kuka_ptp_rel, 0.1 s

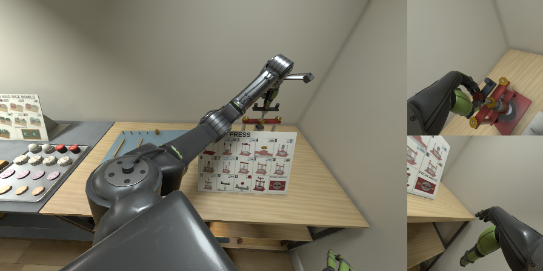R joints 26 47 -90 129 -47 -86 96, 367 -134 72, 58 0 -81, 81 -2 58, 96, tips 15 -12 123, 21 106 124, 4 106 125, -13 107 122, -28 104 102. L joints 72 20 -23 60 12 -95 32, 678 329 310, 0 0 -100, -87 -50 0, 18, tips 17 -32 124, 24 -65 125, 6 -65 125, -10 -40 64, -21 -39 58. Torso joints 452. Base. Head 51 43. Camera 76 66 647, 46 57 -68, 78 -63 0

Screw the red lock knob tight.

L: PTP_REL {A1 0.14, A2 1.31, A3 1.61, A4 -1.71, A5 7.17, A6 2.29, A7 -12.05}
L: GRIP(1.9)
L: SET_thumb({thumb_x -0.2, thumb_y -1.6, thumb_z 0.5})
L: SET_index({index_x -0.2, index_y 2.1, index_z -0.3})
L: SET_middle({middle_x 0.0, middle_y 1.9, middle_z 0.2})
L: SET_ring({ring_x 0.0, ring_y -0.4, ring_z -1.8})
L: SET_little({little_x 0.0, little_y -1.1, little_z -1.3})
